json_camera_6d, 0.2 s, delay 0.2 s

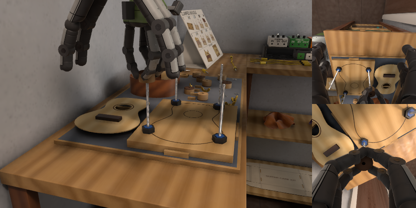R -17 -67 560, 0 94 34, 65 26 -71, 0, tips 20 0 144, 18 6 147, -18 14 146, -18 -13 148. L -45 -56 365, 1 94 34, -96 -10 28, 126, tips 18 74 147, 18 -74 147, -18 -74 147, -18 74 147. Base. Camera 293, 0 -94 -34
{"right": {"position": [-0.017, -0.067, 0.560], "rotation": [0.758, -0.225, 0.612, 0.652, 0.260, -0.712], "gripper": 0.000, "thumb": [0.020, 0.000, 0.144], "index": [0.018, 0.006, 0.147], "middle": [-0.018, 0.014, 0.146], "ring": [-0.018, -0.013, 0.148]}, "left": {"position": [-0.045, -0.056, 0.365], "rotation": [-0.295, 0.330, -0.897, -0.956, -0.096, 0.278], "gripper": 0.126, "thumb": [0.018, 0.074, 0.147], "index": [0.018, -0.074, 0.147], "middle": [-0.018, -0.074, 0.147], "ring": [-0.018, 0.074, 0.147]}, "base": [0.000, 0.000, 0.000]}

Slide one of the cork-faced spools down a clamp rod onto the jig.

{"right": {"position": [-0.017, -0.008, 0.581], "rotation": [0.758, -0.225, 0.613, 0.653, 0.253, -0.714], "gripper": 0.000, "thumb": [0.019, 0.004, 0.142], "index": [0.018, -0.008, 0.140], "middle": [-0.018, 0.003, 0.141], "ring": [-0.018, 0.005, 0.140]}, "left": {"position": [-0.045, -0.056, 0.365], "rotation": [-0.295, 0.329, -0.897, -0.956, -0.096, 0.278], "gripper": 0.126, "thumb": [0.018, 0.074, 0.147], "index": [0.018, -0.074, 0.147], "middle": [-0.018, -0.074, 0.147], "ring": [-0.018, 0.074, 0.147]}, "base": [0.000, 0.000, 0.000]}
